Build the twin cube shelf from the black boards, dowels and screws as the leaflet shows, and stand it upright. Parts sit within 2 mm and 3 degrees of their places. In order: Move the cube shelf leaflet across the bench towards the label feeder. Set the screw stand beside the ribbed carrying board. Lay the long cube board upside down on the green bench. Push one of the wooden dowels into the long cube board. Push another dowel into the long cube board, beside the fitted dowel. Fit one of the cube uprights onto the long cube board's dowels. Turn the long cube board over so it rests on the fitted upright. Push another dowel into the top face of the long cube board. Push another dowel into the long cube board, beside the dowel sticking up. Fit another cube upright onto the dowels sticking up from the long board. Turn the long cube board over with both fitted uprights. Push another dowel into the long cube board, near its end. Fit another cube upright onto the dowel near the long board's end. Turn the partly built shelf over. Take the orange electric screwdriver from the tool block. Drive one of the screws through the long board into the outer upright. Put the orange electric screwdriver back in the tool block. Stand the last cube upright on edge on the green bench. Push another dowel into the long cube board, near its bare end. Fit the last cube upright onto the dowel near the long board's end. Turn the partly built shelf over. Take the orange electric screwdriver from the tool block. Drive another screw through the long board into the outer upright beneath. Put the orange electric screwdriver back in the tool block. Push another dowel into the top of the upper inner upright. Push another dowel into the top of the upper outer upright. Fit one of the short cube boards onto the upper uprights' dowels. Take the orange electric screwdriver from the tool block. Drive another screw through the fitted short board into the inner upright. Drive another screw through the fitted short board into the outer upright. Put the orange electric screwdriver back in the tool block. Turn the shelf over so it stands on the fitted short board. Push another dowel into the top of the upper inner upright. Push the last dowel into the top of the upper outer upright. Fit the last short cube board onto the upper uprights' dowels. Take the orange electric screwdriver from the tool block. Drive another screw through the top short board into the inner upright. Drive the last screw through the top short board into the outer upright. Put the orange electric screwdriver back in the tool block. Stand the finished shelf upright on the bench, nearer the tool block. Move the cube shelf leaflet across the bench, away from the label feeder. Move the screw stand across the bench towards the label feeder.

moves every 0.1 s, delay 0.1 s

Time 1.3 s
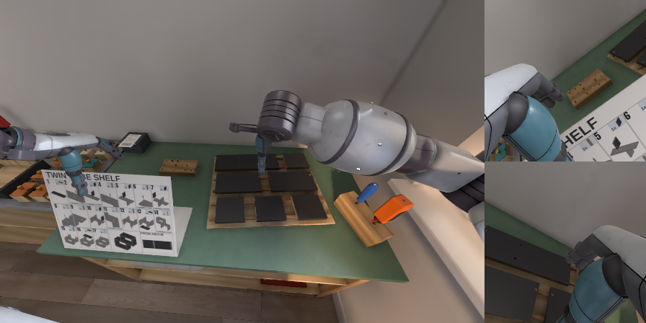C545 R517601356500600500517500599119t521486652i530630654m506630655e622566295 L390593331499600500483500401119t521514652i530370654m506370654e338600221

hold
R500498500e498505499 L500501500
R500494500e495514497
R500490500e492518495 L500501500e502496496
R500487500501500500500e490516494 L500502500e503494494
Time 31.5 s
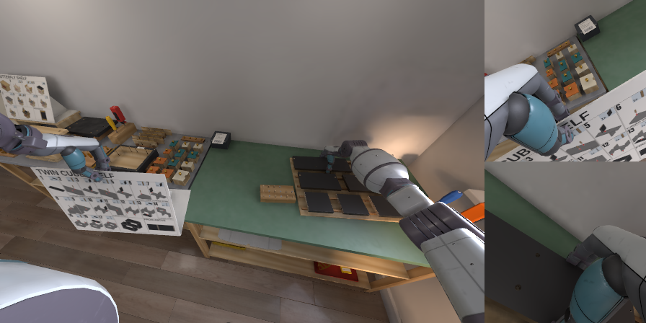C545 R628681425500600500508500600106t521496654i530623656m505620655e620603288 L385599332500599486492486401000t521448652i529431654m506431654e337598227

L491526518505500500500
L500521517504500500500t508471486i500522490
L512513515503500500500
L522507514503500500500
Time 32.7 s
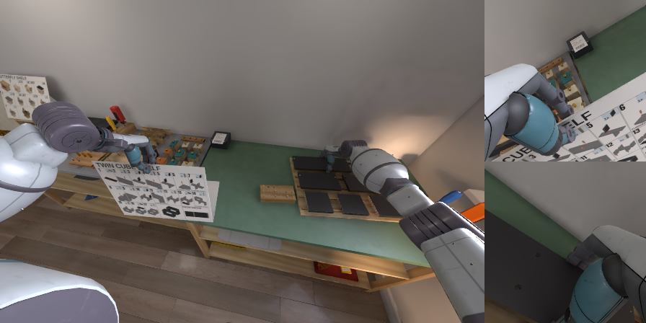C545 R628681425500600500508500600106t522496654i530623656m505620655e620603288 L414606348500600492492492401000t524448652i535432654m506430654e332584247

L523495504e494461523
L522494505500500499500e493445523
L518495504
L514495504500500499500
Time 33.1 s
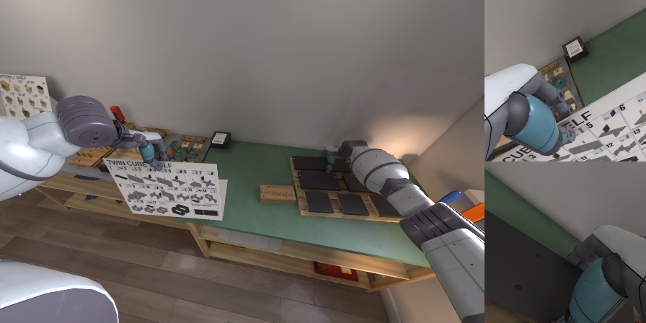C545 R628681425500600500508500600106t521496654i530623656m505620655e620603288 L424604350500600492493492401000t524448652i535432654m506430654e329561259

L513498503
L512497504t504471486i494522490
L512497503
Rt500545499 L513497503
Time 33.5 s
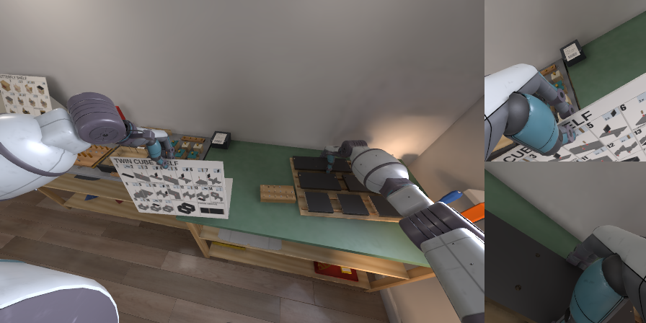C545 R628681425500600500508500600106t521496654i529623656m505620655e620603288 L429604351501600492493492401000t525449653i540434654m506430654e333571265

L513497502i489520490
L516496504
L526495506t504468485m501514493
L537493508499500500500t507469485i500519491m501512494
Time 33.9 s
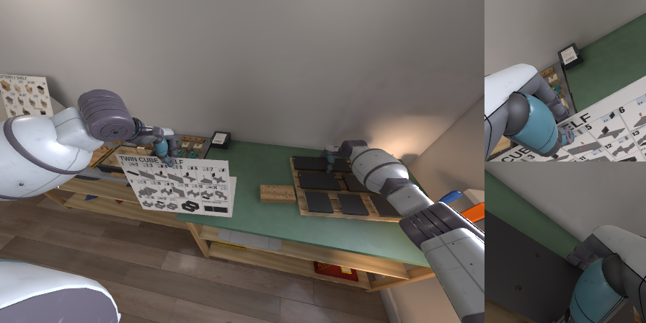C545 R628681425500600500509500600106t521496653i529623656m505620655e620603288 L436602353502600492493492401000t521449652i526432654m506433653e339582274

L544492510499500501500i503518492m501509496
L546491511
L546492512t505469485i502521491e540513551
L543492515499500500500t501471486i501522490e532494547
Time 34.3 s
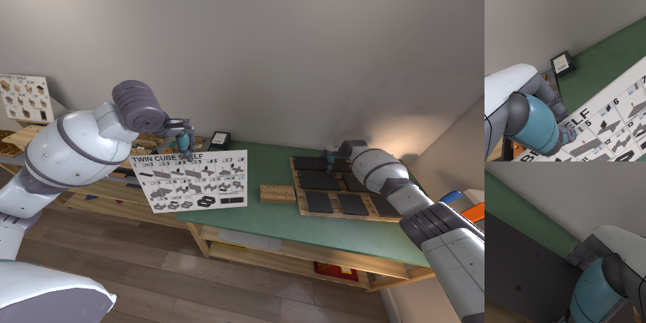C545 R627681425500600500508500600106t521495653i530622656m505620655e620603288 L452600356501600491493491401000t526448652i528430654m506433654e353593290

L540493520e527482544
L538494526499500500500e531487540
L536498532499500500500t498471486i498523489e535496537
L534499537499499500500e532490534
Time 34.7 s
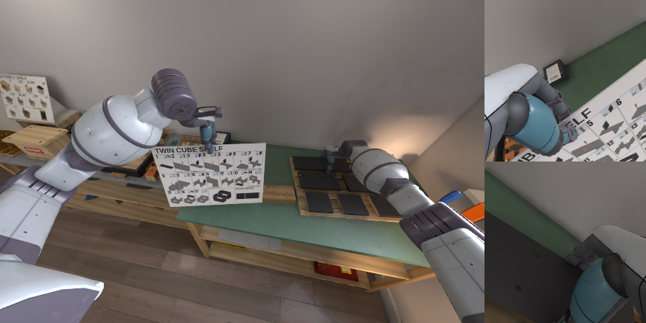C545 R628681425500600500508500600106t520495653i530622656m505620655e620603288 L468598365500599489494489401000t528448652i533431655m506433654e366589309

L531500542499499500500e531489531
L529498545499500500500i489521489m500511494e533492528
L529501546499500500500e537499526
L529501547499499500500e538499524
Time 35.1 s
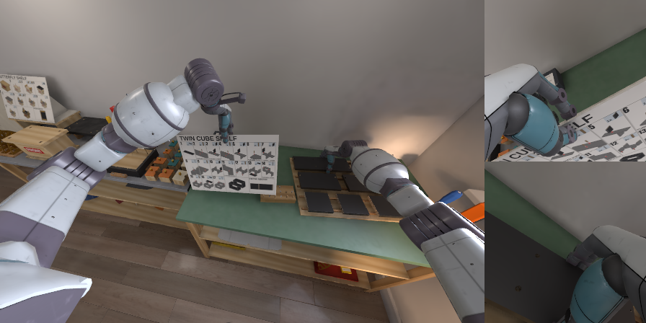C545 R628681425500600500508500600106t520495653i530622656m505620655e620603288 L481598382500599486495486401000t526449652i537434654m506430655e380586322

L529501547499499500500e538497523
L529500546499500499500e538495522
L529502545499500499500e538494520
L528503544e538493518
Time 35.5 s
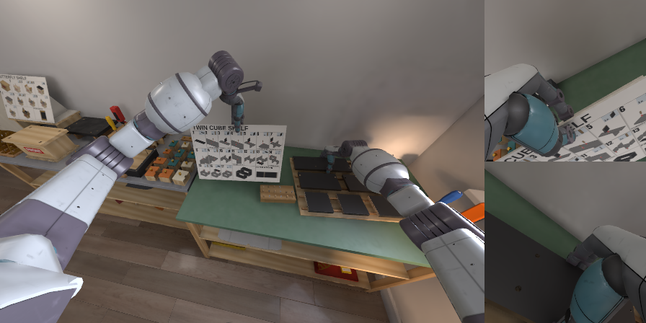C545 R628681425500600501508499600106t520495653i530623656m505620655e620603288 L495599403499598482495482402000t524449652i534433654m505431654e401584334

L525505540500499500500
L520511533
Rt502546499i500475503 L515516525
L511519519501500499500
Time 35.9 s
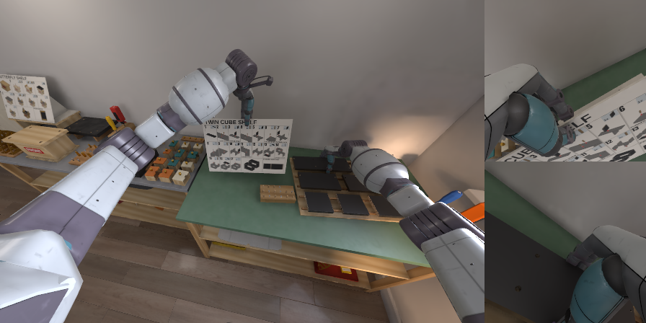C545 R627681425500600501508499600106t520495653i530622656m505620655e620603288 L503602416499598481496481402000t524449652i534433654m505431654e412582339

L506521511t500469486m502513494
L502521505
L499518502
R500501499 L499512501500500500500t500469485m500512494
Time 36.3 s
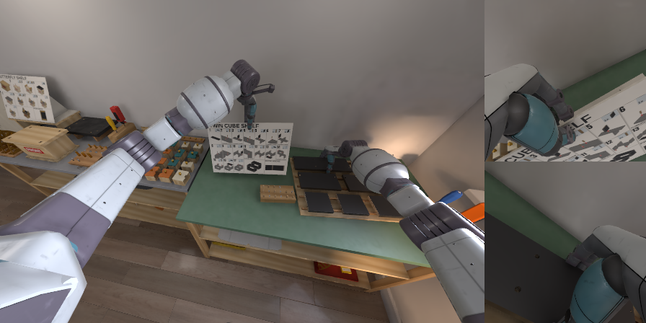C545 R628681425500600501508499600106t520494653i530622656m505619655e620603288 L505610420499598481496481402000t524449652i534433654m507431654e416585339

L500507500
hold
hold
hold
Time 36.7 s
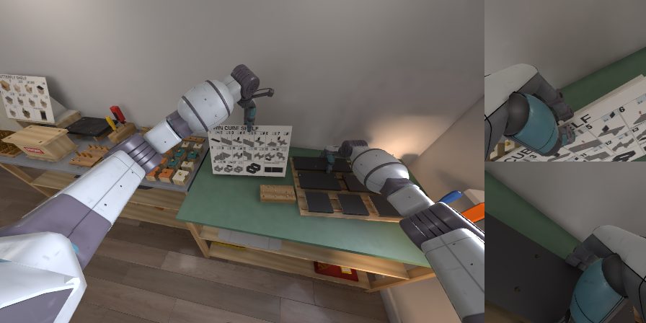C545 R628681425500600501508499600106t520494653i530622656m506619655e620603288 L505613420499598481496481402000t523449652i534433654m506431654e416586338

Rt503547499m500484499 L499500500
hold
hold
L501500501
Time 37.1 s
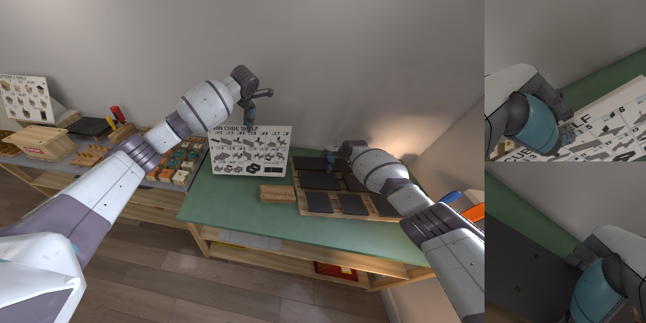C545 R628681425500600501508499600106t520494653i530622656m506619655e620603288 L505613420499598481496481402000t523449652i534433654m506431654e416587338

L501502502500499500500
L501504503
L501507505500499500500
L501509507500499500500
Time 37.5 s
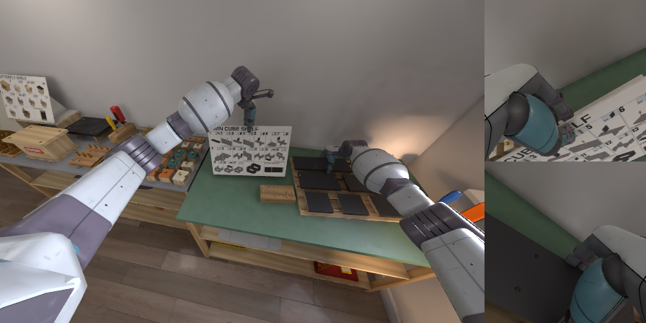C545 R628681425500600501508499600106t521494653i530622656m506619655e620603288 L505615421499598481497481402000t523449652i534433654m506431654e417587338

L500510508
L501509511501499500500
L501509514e506498502
L501509517500499500500e508496504
